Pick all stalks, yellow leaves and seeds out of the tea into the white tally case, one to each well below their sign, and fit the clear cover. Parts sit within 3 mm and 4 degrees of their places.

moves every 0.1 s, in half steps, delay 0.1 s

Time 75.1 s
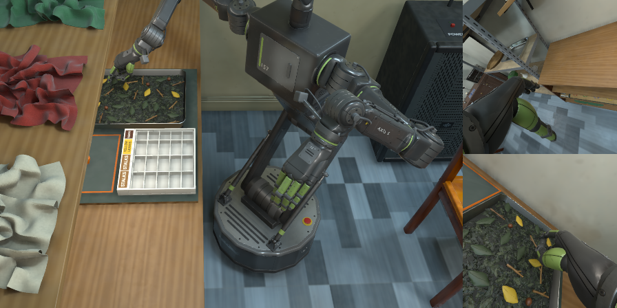C550 R419787574499600500400499503000t532578595i529610621m506540564r491538558l478538554e466717644 L544711406500600500573500569096t515512623i521394624m504394625r487393622l472396602e625705433

R591500426499528494500
R594500427498528492500
R594500428498528492500e428516399
R597500429498528492500
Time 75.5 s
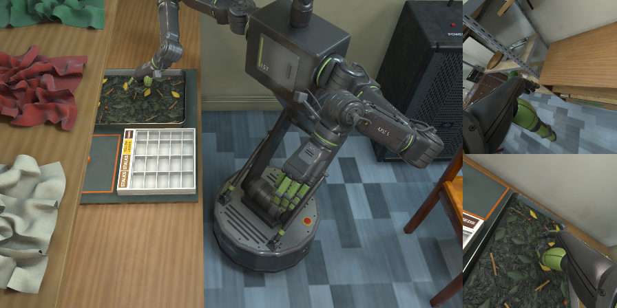C550 R439787558503600498403504525000t532578595i529610621m506540564r491538558l478538554e451722627 L544711406500600500573500569096t515512623i521394624m504394625r487393622l472396602e625705433

R598498431498528492500
R602502431497528490500e453524359
R601500434498528492500e461498348
R598500440497528493500e477476345
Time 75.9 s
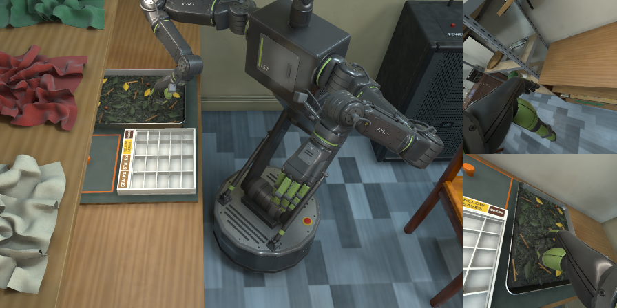C550 R461787543508600496411509544000t532578595i529610621m506540564r491538558l478538554e441725597 L544711406500600500573500569096t515512623i521394624m504394625r487393622l472396602e625705433

R587502450497526493500e492462362
R577506457497524493500e504464378
R554506470497518495500e509472412
R536506483498510496500e510474442
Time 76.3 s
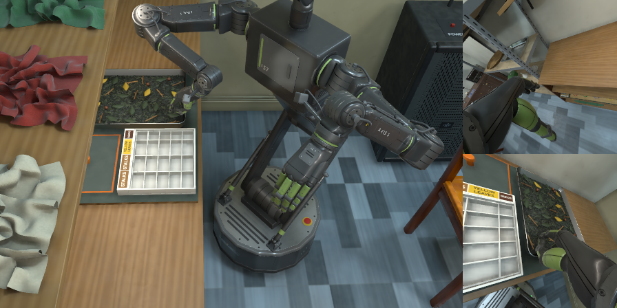C550 R478789533510599492420513559000t532578595i529610621m506540564r491538558l478538554e441718571 L545711405500600500573500569096t515512623i521394624m504394625r487393622l472396602e625705433

R517502494
R504500500499502498500
hold
hold
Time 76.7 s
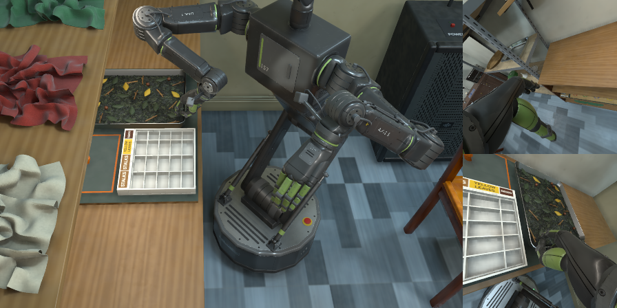C550 R479789532510599491421513560000t532578595i529610621m506540564r491538558l478538554e441716567 L544711406500600500573500569096t515512623i521394624m504394625r487393622l472396602e625705433

hold
hold
R499500503
hold
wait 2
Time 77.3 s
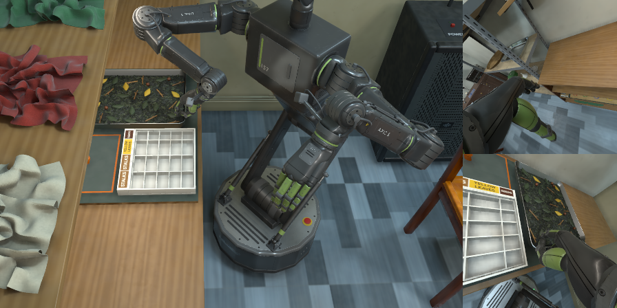C550 R479789532511599491421514560000t532578595i529610621m506540564r491538558l478538554e441716568 L545711405500600500573500569096t515512623i521394624m504394625r487393622l472396602e625705433

R494508496e503490492
R490516487e504482485
R488518484500498500500e504490485
R490518487e502500490
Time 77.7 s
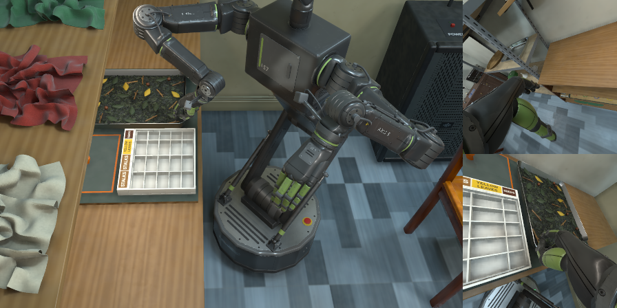C550 R477793529511599492421513560000t532578595i529610621m506540564r491538558l478538554e442714565 L545711405500600500573500569096t515512623i521394624m504394625r487393622l472396602e625705433

R494510492e500504496
hold
hold
hold
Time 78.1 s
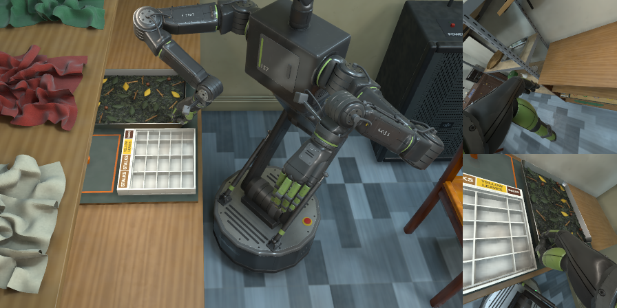C550 R476794528511599492421514559000t532578595i529610621m506540564r491538558l478538554e442714565 L545711405500600500573500569096t515512623i521394624m504394625r487393622l472396602e625705433

hold
R499504503
R499508503
R502510504
R502506504
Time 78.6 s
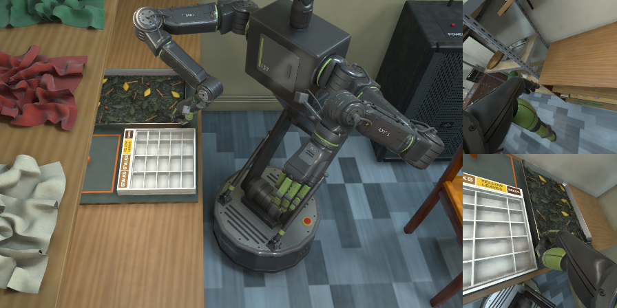C550 R476795528511599492421514560000t532578595i529610621m506540564r491538558l478538554e442715564 L545711405500600500573500569096t515512623i521394624m504394625r487393622l472396602e625705433

R501498502
R499498503
hold
hold
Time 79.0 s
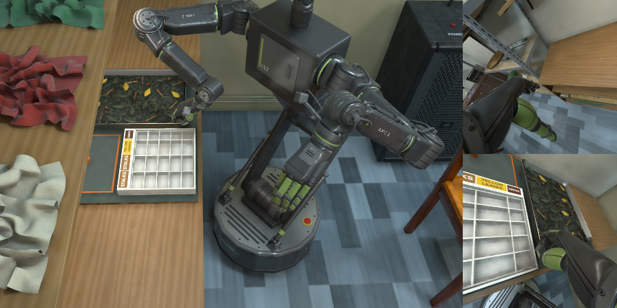C550 R476795528510599492421513560000t532578595i529610621m506540564r491538558l478538554e442715564 L545711405500600500573500569096t515512623i521394624m504394625r487393622l472396602e625705433

hold
hold
R498498505499500498500
R490498511
R454500529499498498500i499499500
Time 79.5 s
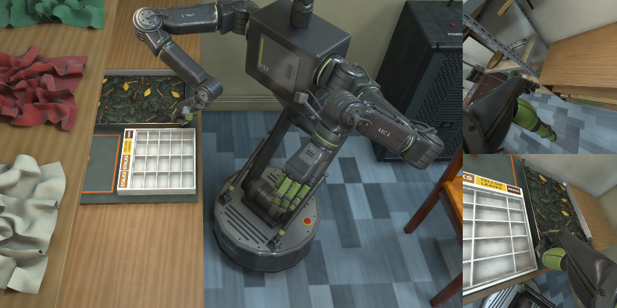C550 R475795529511599492421514560000t532578595i529610621m506540564r491538558l478538554e442715566 L545711405500600500573500569096t515512623i521394624m504394625r487393622l472396602e625705433

R422500541
R443500534
R480500514
R499498503
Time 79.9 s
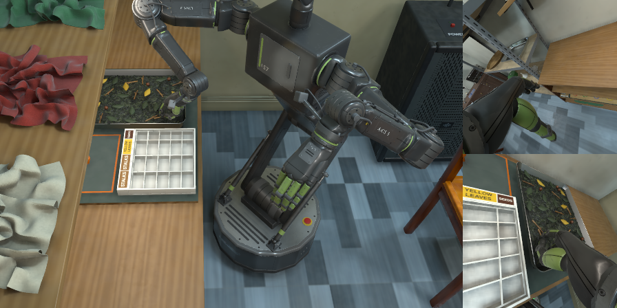C550 R464795535512599491420514559000t532578595i528610621m506540564r491538558l478538554e440713579 L544711406500600500573500569096t515512623i521394624m504394625r487393622l472396602e625705433

R502492499i500499501
R502482499i501500501
R503474501i501500500
R502482504
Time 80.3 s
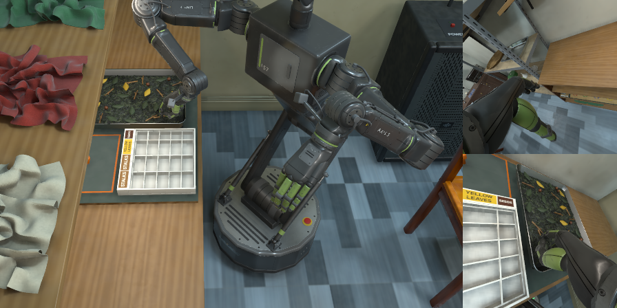C550 R465791535512599491420514559000t532578595i529609622m506540564r491538558l478538554e440712580 L544711405500600500573500569096t515512623i521394624m504394625r487393622l472396602e625705433

R500494504
Ri500501500
hold
R501498502
R501494502
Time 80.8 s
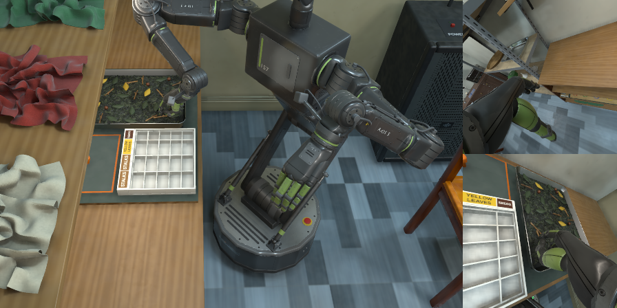C550 R464791535512599491420514559000t532578595i529610621m506540564r491538558l478538554e440711580 L544711405500600500573500569096t515512623i521394624m504394625r487393622l472396602e625705433

R501490502
R501490502
R501490502
hold
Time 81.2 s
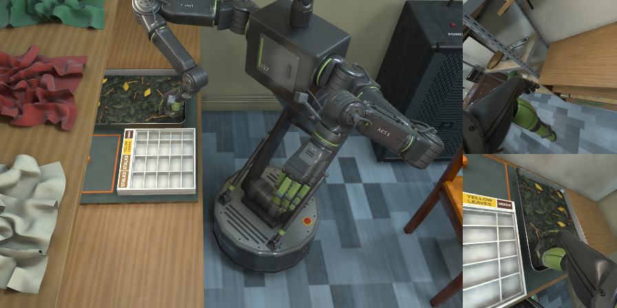C550 R465790535512599492420514559000t532578595i529610622m506540564r491538558l478538554e440710581 L544711405500600500573500569096t515512623i521394624m504394625r487393622l472396602e625705433

hold
hold
Rt500498502i499500500
Rt499484516i495499501m500500501r500500501
Rt494457530i491497502m500501505r500501503l500500501
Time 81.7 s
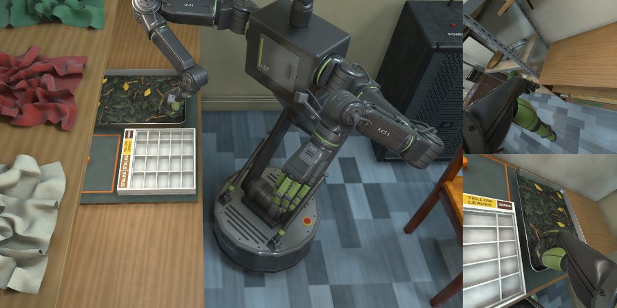C550 R465789535512599491420514559000t532575599i527610622m506540564r491538558l478538554e440710581 L544711405500600500573500569096t515512623i521394624m504394625r487393622l472396602e625705433

Rt489432528i491496502m501501506r500500503l500500503
Rt486429512i492496501m501502507r500502505
Rt488450499r500501504l500501504
Rt493474495i497499500m500502504r499502504
